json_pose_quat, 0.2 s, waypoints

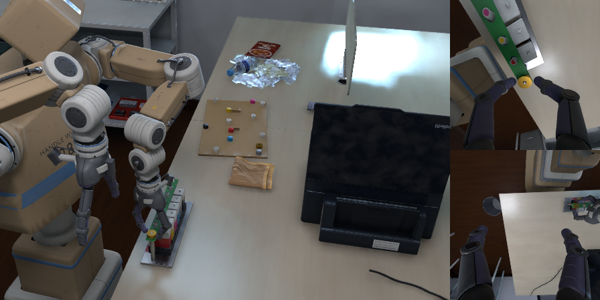R 280 -249 385, 0 0 -100, 0 100 0, 126, tips 0 -74 146, 0 74 147. L 275 17 111, 0 0 -100, 95 -31 0, 30, tips 0 24 146, 0 -23 147. Base. Camera 714 -1018 1094, -19 82 -55, 97 25 2
{"right": {"position": [0.280, -0.249, 0.385], "rotation": [0.001, 0.000, -1.000, -0.001], "gripper": 0.126, "thumb": [0.000, -0.074, 0.146], "index": [0.000, 0.074, 0.147]}, "left": {"position": [0.275, 0.017, 0.111], "rotation": [0.001, 0.809, 0.588, -0.001], "gripper": 0.030, "thumb": [0.000, 0.024, 0.146], "index": [0.000, -0.023, 0.147]}, "base": [0.000, 0.000, 0.000]}

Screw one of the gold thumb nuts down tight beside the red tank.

{"left": {"position": [0.274, 0.017, 0.111], "rotation": [0.001, 0.810, 0.586, -0.001], "gripper": 0.029, "thumb": [0.000, 0.021, 0.146], "index": [0.000, -0.021, 0.147]}}
